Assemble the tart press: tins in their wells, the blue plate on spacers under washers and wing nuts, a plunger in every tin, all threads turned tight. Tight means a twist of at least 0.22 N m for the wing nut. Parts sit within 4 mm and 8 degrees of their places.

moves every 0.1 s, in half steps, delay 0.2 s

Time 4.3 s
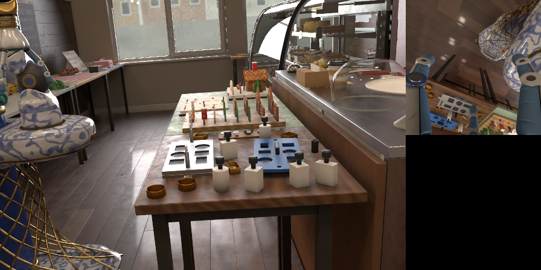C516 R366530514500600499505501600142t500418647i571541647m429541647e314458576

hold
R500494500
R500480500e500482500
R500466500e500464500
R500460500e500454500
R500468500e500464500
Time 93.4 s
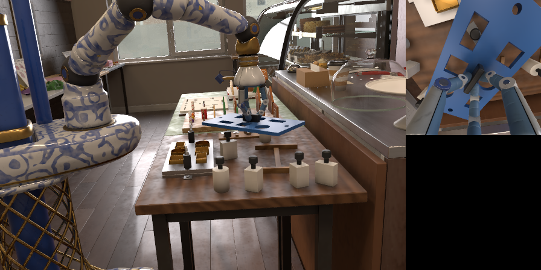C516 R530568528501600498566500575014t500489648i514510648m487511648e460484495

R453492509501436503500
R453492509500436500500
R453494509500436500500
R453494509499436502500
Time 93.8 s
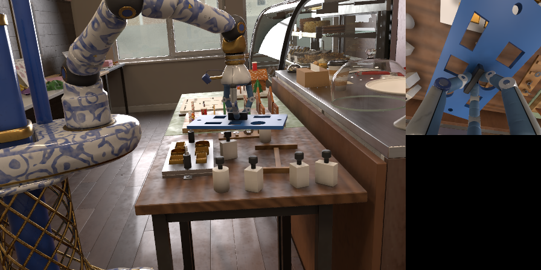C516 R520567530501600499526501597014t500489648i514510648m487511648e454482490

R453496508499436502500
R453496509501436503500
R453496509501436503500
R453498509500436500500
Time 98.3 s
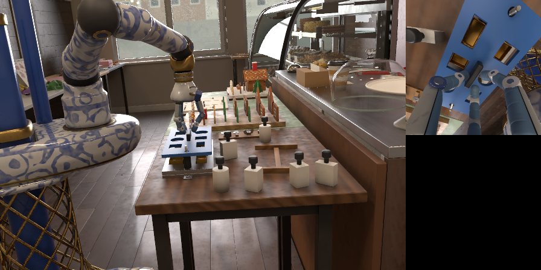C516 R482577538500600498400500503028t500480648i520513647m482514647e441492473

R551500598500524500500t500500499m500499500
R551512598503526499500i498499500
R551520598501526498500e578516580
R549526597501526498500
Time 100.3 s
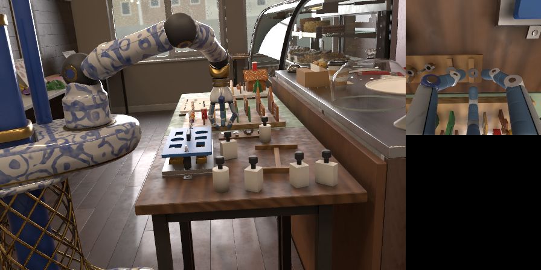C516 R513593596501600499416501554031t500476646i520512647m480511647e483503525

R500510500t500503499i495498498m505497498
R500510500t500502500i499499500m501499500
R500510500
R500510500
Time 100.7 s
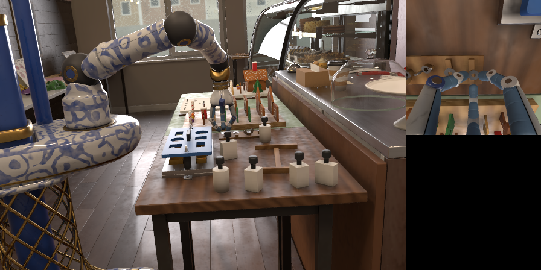C516 R513595596501600500416501554021t500481647i516509646m484509647e483502526

R500508500
hold
hold
hold
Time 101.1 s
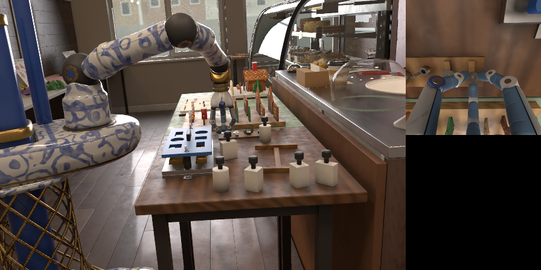C516 R513597596501600500416501554020t500482647i516509647m485509647e483504527

Rt500506500i495497500m505498500
hold
Rt500506500i495497500m505498500
Rt500506500i495497500m505497500
Rt500506500i495497500m505497500
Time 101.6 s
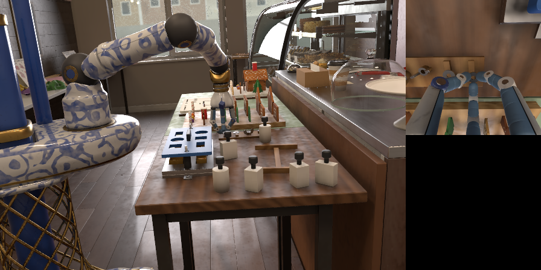C516 R513597596501600500416501554012t500487647i512507647m488507647e483504527

Ri499500499m501499499
Rt500504497i494497496m505497496
Rt500506495i491495494m509495494
Rt500506496
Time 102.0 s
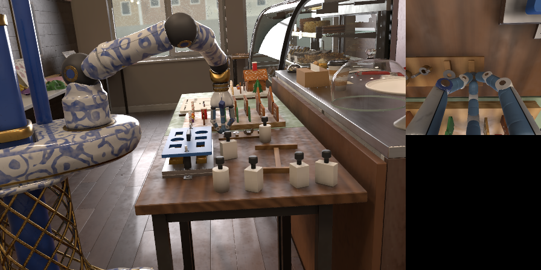C516 R513597596501600500416501554008t500490648i511507648m489507648e483503527

hold
hold
R496484495
R488464489
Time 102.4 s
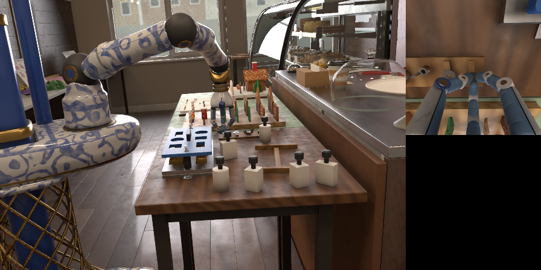C516 R513597596501600500416501554008t500490647i511507647m489507647e483503527

R471446474
R453440456
R439440444
R433446439
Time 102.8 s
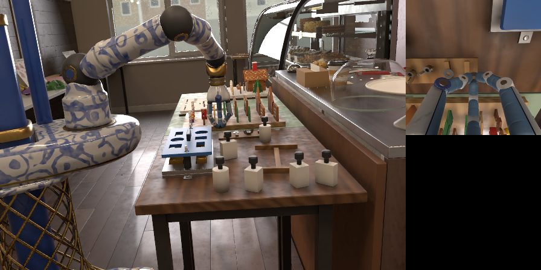C516 R509589592502600500416501554008t500490647i511507647m489507647e481499523

R431452438
R429458437
R434468440
R440480447499500502500
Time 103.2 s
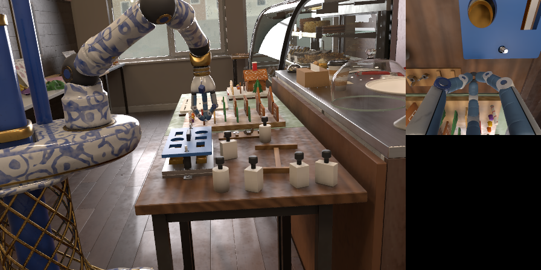C516 R495579580502600501416502554008t500490647i511507647m489507647e471486510

R457496460
R472506475
R488510489
hold
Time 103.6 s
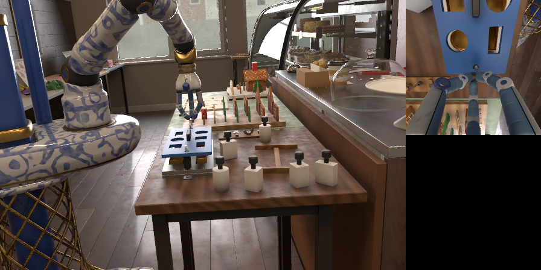C516 R484576570502600500416502554008t500490647i511507647m489507647e460479500

R500502500
hold
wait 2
R500504500
R500508500
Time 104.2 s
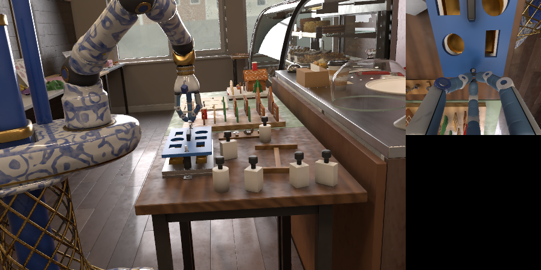C516 R483577570501600500416501554008t500490647i511507647m489507647e460480499

R500510500
R500508500
R500506500
R500506500
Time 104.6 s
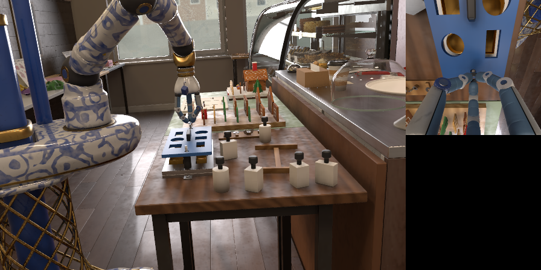C516 R483578569501600500416501554008t500490647i511507647m489507647e460480499

R500506500
R500504500
R500504500
hold
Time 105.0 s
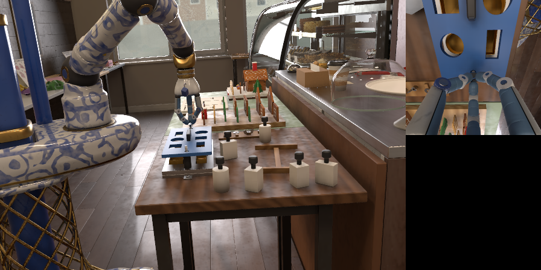C516 R483579569501600500416501554008t500490647i511507647m489507647e461481500

hold
R500506500
R500512500
R500514500
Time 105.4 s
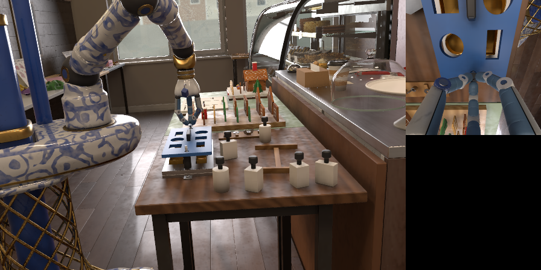C516 R483580569501600500416501554008t500490647i511507647m489507647e461481500

R500512500
hold
hold
hold
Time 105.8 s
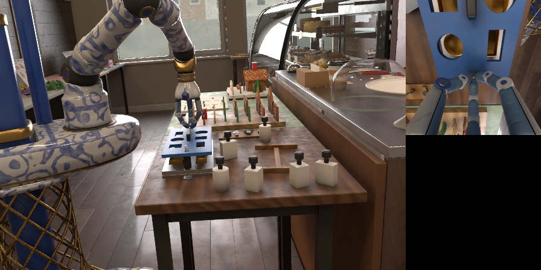C516 R483583569501600500416501554008t500490647i511506647m489507647e462482500

R499502502t500505497i492496496m508495496
R499504502t500500498i497498497m503498497
Rt500495499i502501499m497501499
Rt500493500i504503500m495503500
R500498500t500493500i504504500
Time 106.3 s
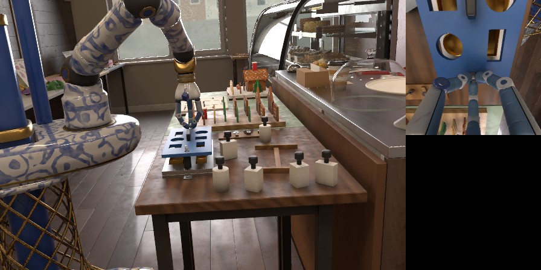C516 R483583570501600500416501554009t500489646i512506647m489506647e463482500

R501492498t500496500i503502500
R502472501t500499500
R507458504500502500500
R526462515500514500500
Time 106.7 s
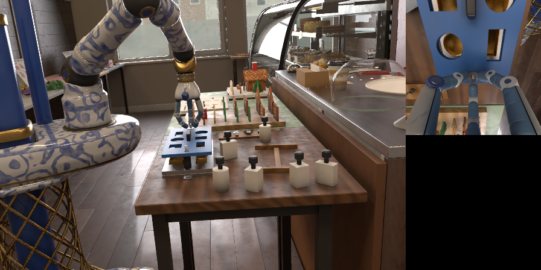C516 R483582569501600500416501554020t500481646i515509646m484509647e462482500

R547478526500528500500
R556494535500536500500
R558502536500540500500
R556506535500540500500
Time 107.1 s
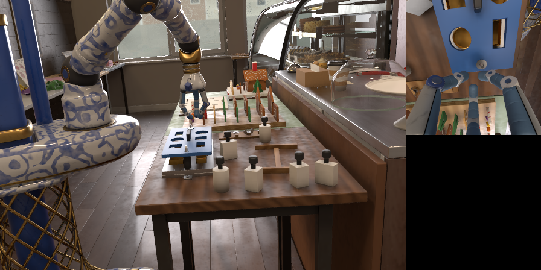C516 R490575573501600500423501564020t500482646i516509646m484509647e462480503

R556510535500540500500
R556512535501540498500
R556514535501540498500
R554518534501540498500
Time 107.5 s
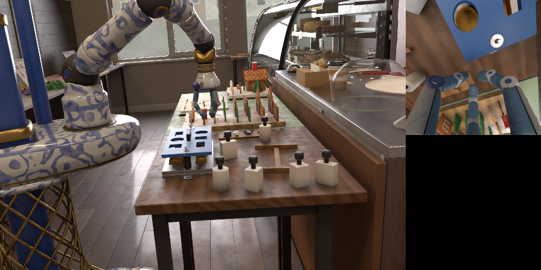C516 R502577581501600500445501583020t500482646i516509646m484509647e469482512

R555522533500540500500
R553524532500540500500
R552528531501540498500
R548534529499538497500
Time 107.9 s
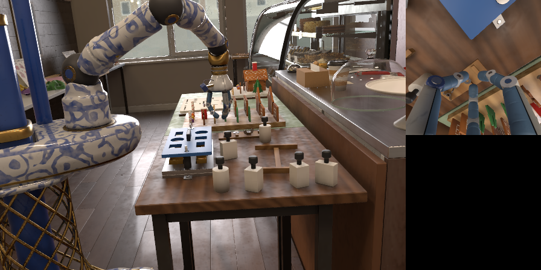C516 R513581587500600499471501596020t500482646i516509646m484509647e475487521

R544538527499536497500
R532538521501530498500
R519534512501520498500
R507522504501510498500
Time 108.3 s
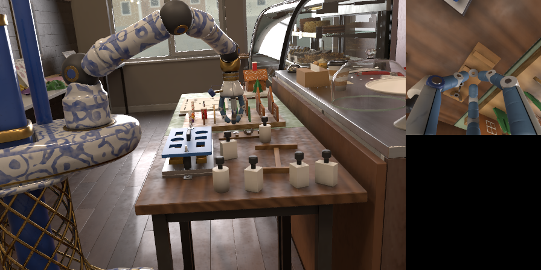C516 R523588593501600499498501600020t500482646i516509646m484509647e480494530

hold
R500500500500500500500
hold
hold
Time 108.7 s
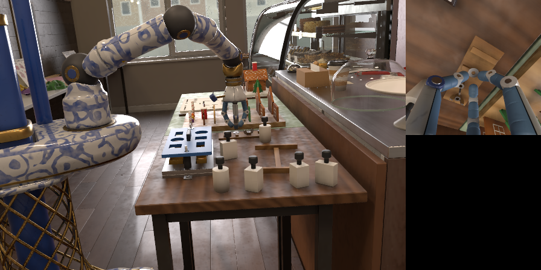C516 R525592594501600499505501600020t500482646i516509646m484509647e482498533

R499508502
R499518502
R500524500
R500522500
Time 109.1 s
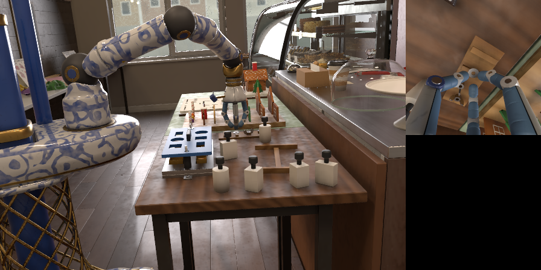C516 R525593594501600499505501600020t500482646i516509646m484509647e482498533

R500514500
R500506500
hold
hold
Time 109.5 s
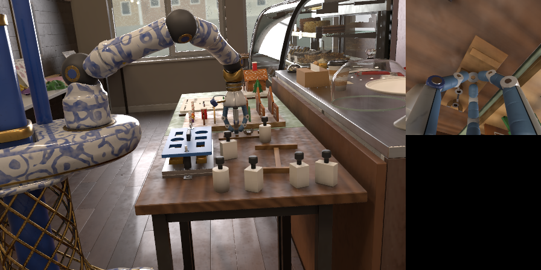C516 R525597594501600499504501600020t500482646i516509646m484509647e483501533

R500500500
hold
Rt500502500i498499500m503498499
Rt500504500i496498500m505497499
Rt500504500m505497500
Rt500504500i496498500m504498500
Rt500504500i496498500m504498500
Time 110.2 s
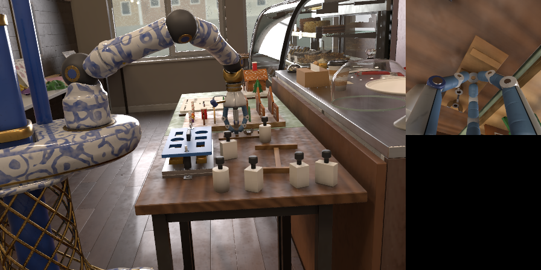C516 R525597594501600499504501600017t500484646i514508646m486508646e483501533

Rt500504500i496498500m505497500
Rt500504500i495497500m502499500
Rt500501500i498499499m502499499
Rt500504497i493496496m506497496
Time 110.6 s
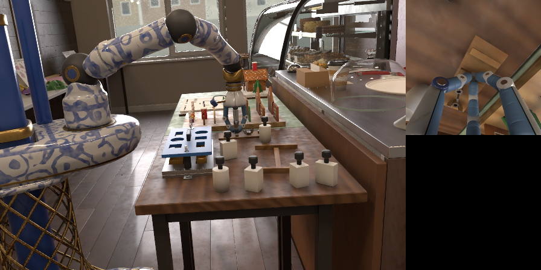C516 R525597594501600499504501600009t500488647i511506647m490506647e483501533

Rt500505497i492495495m508496495
hold
hold
R496480491
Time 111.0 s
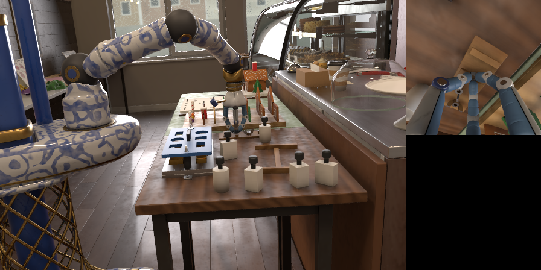C516 R525597594501600499504501600009t500488647i511506647m490506647e483501533

R489458478
R476446450
R464448421
R455452403
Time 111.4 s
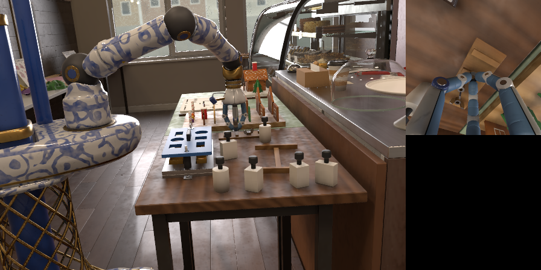C516 R524593593501600499504501600009t500488647i511506647m490505647e482498531

R451458398
R451464398
R452468397
R452472397
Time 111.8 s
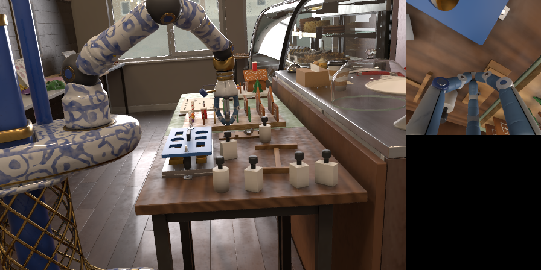C516 R515583575502600499504500600009t500488647i511506647m490505647e472485515

R450476396
R450478396
R450480396
R450482396
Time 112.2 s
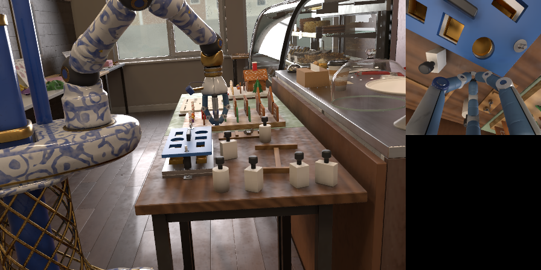C516 R505577554502600499504500600009t500488647i511506647m490505647e457476499

R451484394
R451488394
R452492397
R455500403
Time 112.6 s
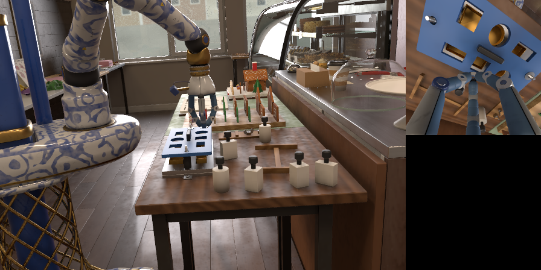C516 R494573532501600499504500600008t500488647i511506647m490505647e438471488

R459508414
R471518438
R481522463
R493518483
